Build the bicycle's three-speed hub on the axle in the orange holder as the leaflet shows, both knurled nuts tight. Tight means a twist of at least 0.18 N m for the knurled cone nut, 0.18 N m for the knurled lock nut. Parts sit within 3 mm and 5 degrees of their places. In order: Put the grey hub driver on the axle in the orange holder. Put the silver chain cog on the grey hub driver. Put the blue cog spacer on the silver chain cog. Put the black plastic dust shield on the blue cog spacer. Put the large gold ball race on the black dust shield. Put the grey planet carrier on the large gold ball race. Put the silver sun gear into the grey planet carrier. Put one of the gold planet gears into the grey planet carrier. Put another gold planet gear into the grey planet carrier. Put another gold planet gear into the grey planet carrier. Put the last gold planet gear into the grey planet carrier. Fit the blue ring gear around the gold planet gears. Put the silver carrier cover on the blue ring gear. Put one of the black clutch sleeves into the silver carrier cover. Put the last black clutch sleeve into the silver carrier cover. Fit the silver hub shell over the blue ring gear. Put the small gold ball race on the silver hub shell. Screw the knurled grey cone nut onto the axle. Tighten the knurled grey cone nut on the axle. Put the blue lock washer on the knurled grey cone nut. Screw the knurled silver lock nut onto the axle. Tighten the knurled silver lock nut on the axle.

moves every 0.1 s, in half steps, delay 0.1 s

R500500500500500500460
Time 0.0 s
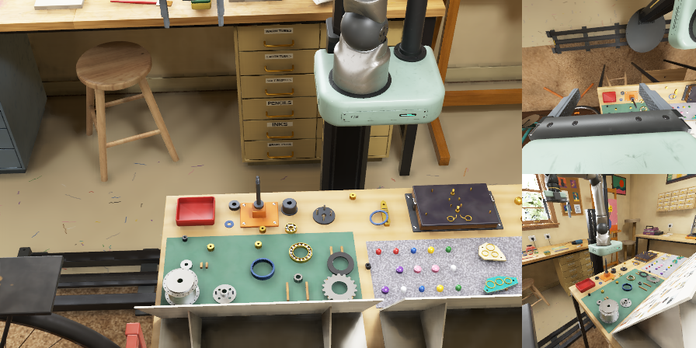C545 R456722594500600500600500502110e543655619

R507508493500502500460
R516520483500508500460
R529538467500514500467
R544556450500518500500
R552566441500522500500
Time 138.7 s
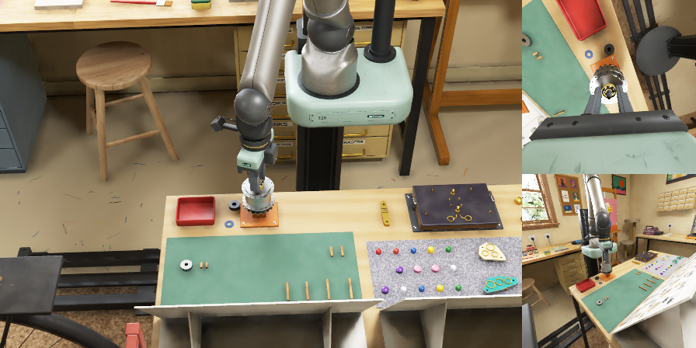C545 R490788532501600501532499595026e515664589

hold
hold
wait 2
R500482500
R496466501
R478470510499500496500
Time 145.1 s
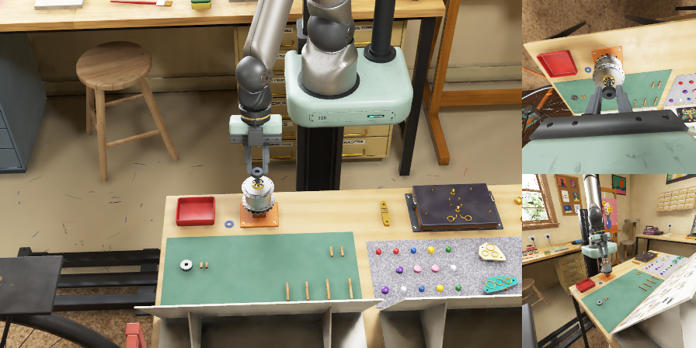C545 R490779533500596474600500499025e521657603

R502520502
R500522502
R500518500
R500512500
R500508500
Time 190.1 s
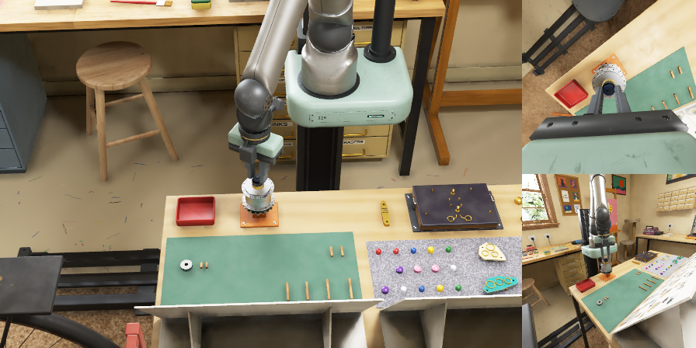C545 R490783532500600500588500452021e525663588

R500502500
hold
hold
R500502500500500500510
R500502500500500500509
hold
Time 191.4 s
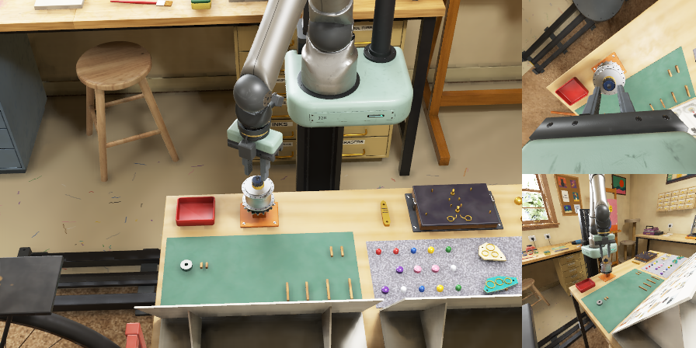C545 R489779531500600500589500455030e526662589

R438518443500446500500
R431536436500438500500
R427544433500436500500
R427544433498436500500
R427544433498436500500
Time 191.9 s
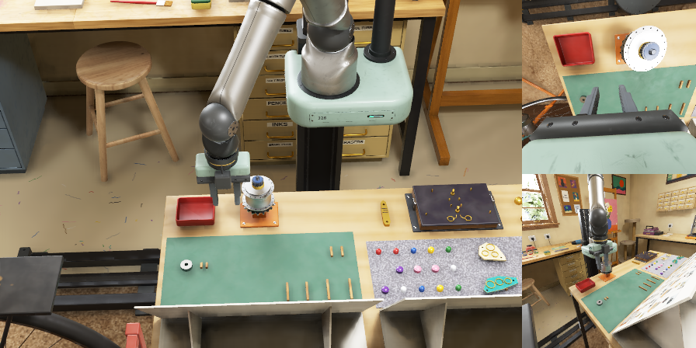C545 R471786514500600501600499508036e514672576

R427544433500436502500
R431544438498434502500
R438544443498434500500
R453548456498446500500
R469552470498460502500
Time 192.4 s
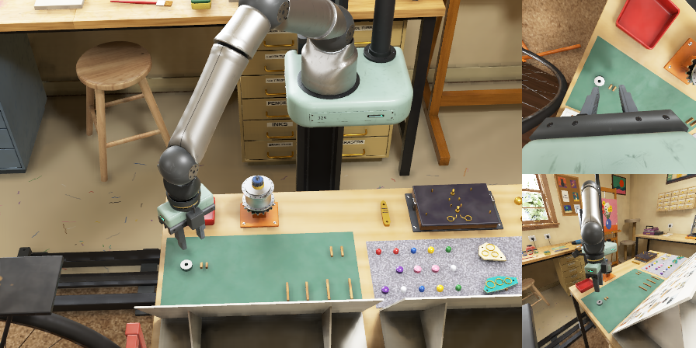C545 R453798497501600501576499564036e496691563

R484542487498472502500
R495530495500482502500
R498514498
R500504498500498500500
hold
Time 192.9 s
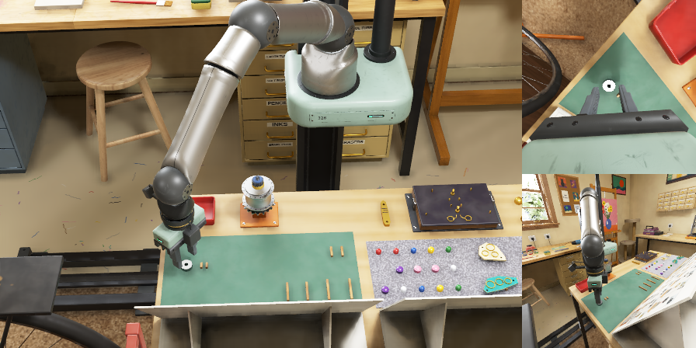C545 R450806494500600500563500578036e490700560

hold
hold
R500512500
R500526500
R500528500
R502520500
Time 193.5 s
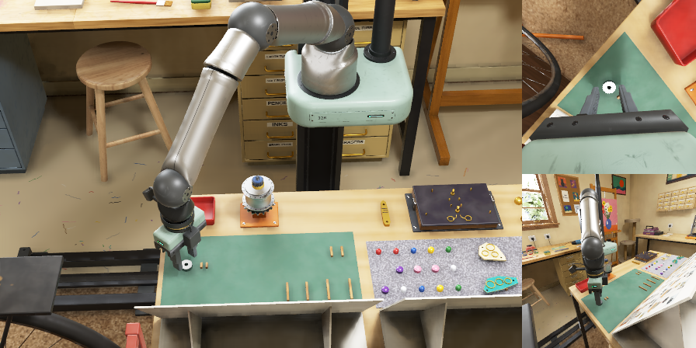C545 R450809494500600500563500578036e490701559

R500514500
R500510500
hold
hold
R500500500500500500484
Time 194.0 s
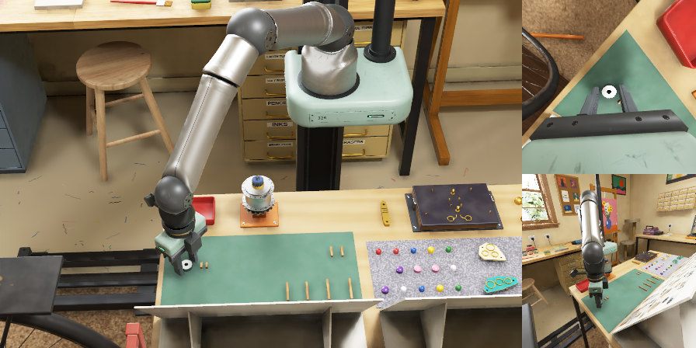C545 R450813494500600500563500578036e489703558

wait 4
R500500500500500500494
hold
hold
R500482500
R500462500
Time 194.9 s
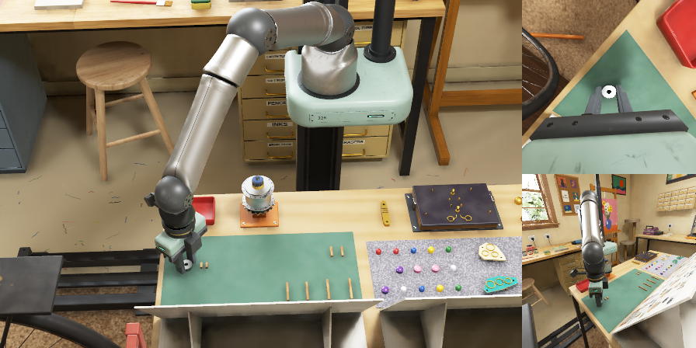C545 R450813494500600500563500578025e489703558

R500434500
R504414503
R512404512
R524408523500496500500
R541424539500480500500e536432544
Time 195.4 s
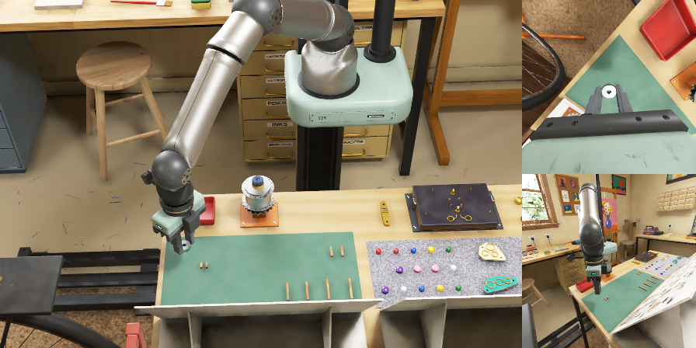C545 R451794496500600500563500578025e493693564

R557444552500464500500e539430550
R566458560500460498500
R569468564502460498500
R571472567502462500500
R573474567502462500500
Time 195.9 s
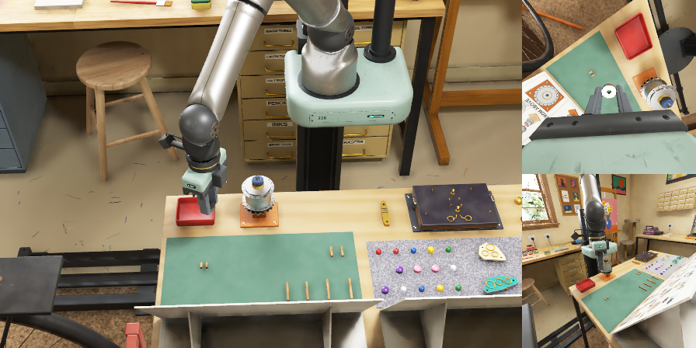C545 R466779510500600500537500593025e503674579

R573482567502458498500
R571494563500458498500
R559508554500466498500
R547516544502478500500
R531518528502486500500
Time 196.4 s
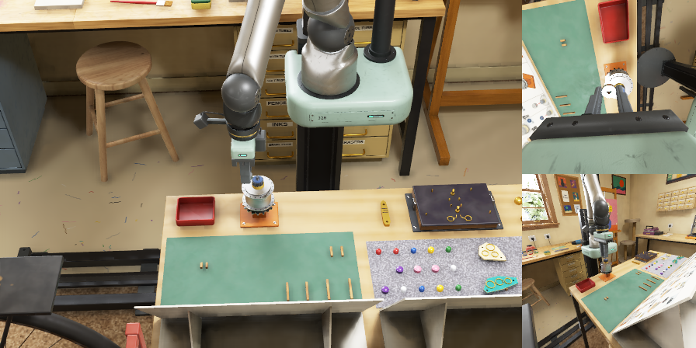C545 R485776528500600500500500600025e513662594

R519514516500490500500
R507508507
hold
hold
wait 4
R500506500
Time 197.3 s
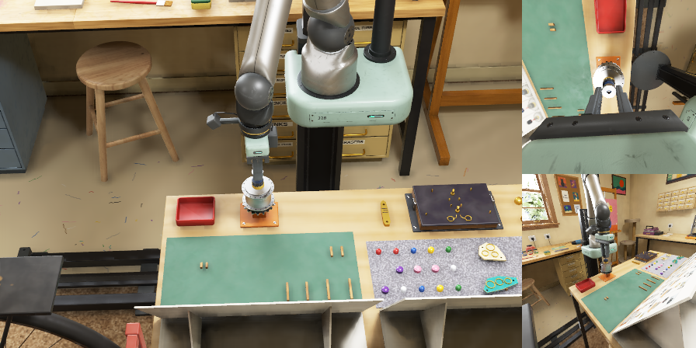C545 R490779532500600500493500600025e515661596

R500514500
R500514500
R500508500
R500504500
hold
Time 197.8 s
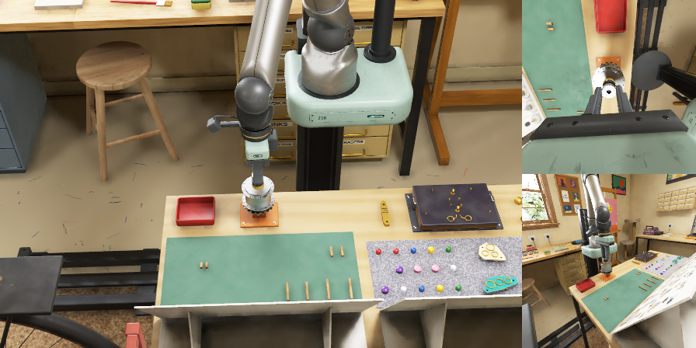C545 R490781532500600500493500600025e514662595

hold
R500502500500548500500
R500502500500596500500
R500502500500610500500
R500502500500612500500
R500502500500614500500
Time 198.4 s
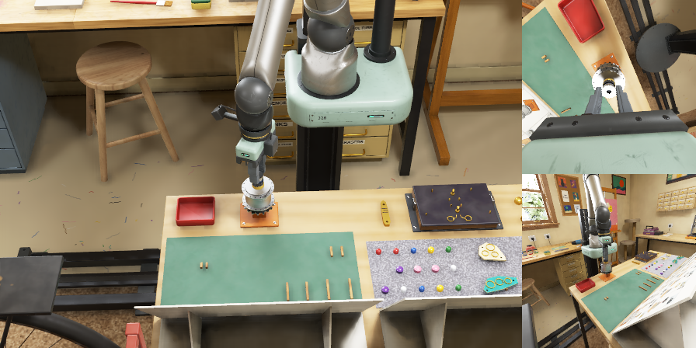C545 R490781532500600500547500588025e517662593

R500502500500614500500
R500502500500612500500
R500502500500612500500
R500502500500612500500
R500502500500612500500
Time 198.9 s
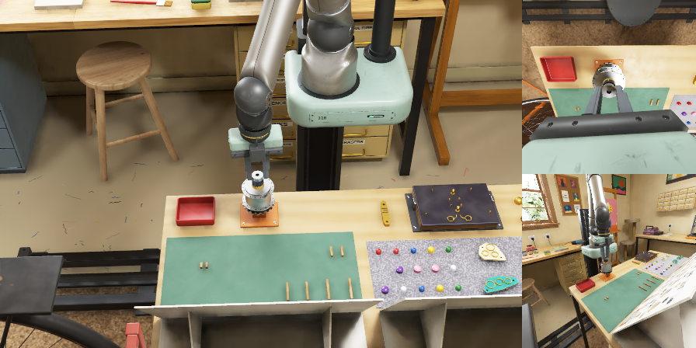C545 R490781532500600500600500499025e521662591

R500502500500612500500
R500502500500612500500
R500502500500612500500
R500502500500612500500
R500502500500612500500
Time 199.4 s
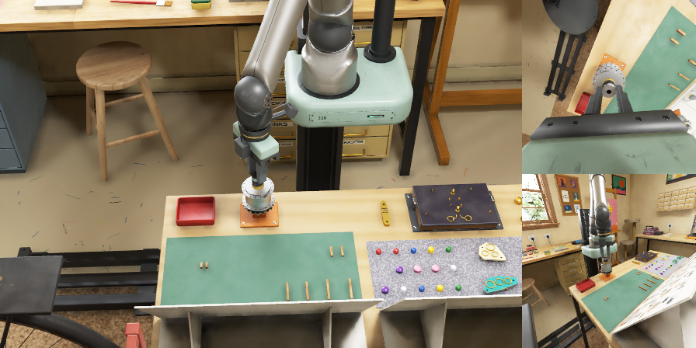C545 R490781532500600500547500411025e526662589

R500502500500612500500
R500502500500612500500
R500502500500612500500
R500502500500612500500
R500502500500612500500
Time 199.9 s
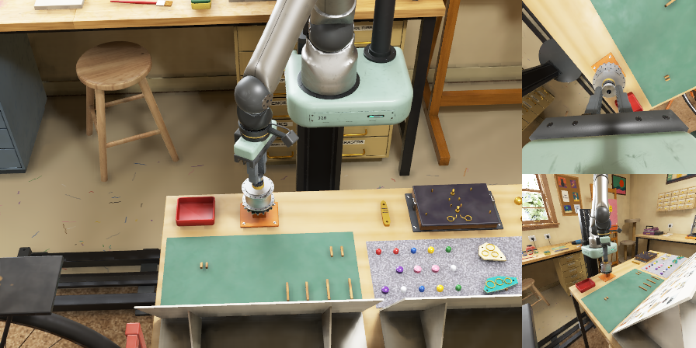C545 R490781532500600500444500417025e532663586

R500502500500612500500
R500502500500604500500
R500502500500564500500
R500502500500522500500
hold
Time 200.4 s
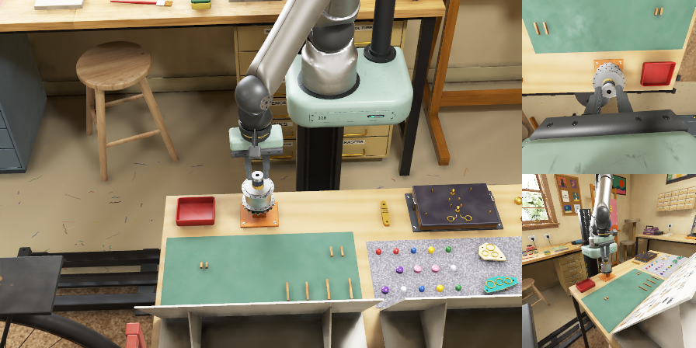C545 R490781532500600500400500494025e539665582

hold
R500502500500498500510
R500502500500498500507
hold
hold
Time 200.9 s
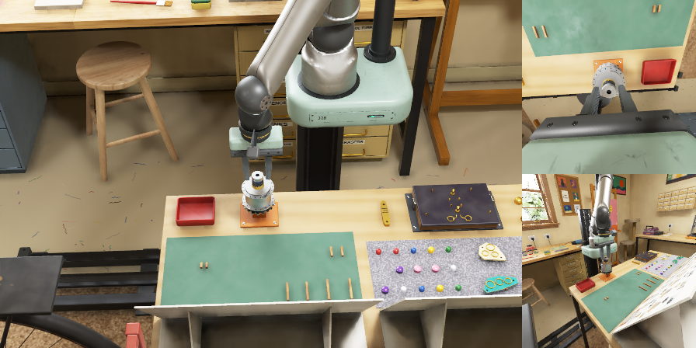C545 R490781532500600500400500496032e539665582

R500500500502476500500
R500500500502432500500
R500500500500404500500
R500500500500396500500
R500498498500394500500
